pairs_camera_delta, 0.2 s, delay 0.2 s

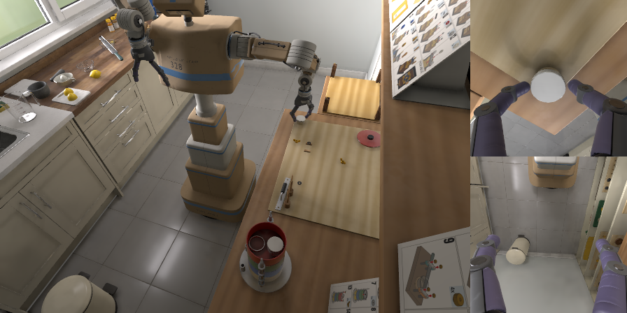R -339 -308 1073, 7 67 74, 94 20 -26, 126, tips 0 -74 146, 0 74 147. L 345 -203 1386, 8 67 74, -93 31 -18, 51, tips 0 34 145, 0 -33 146. Base. Camera 957, -7 -67 -74

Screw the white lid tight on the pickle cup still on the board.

R: position x=+0 y=+0 z=+0 rotation rx=+0.1 ry=+0.0 rz=+0.0 | L: position x=+0 y=+0 z=+0 rotation rx=-2.3 ry=-23.5 rz=-25.8 grip=+4 thumb thumb_x=+0 thumb_y=+1 thumb_z=+1 index index_x=+0 index_y=-2 index_z=+1
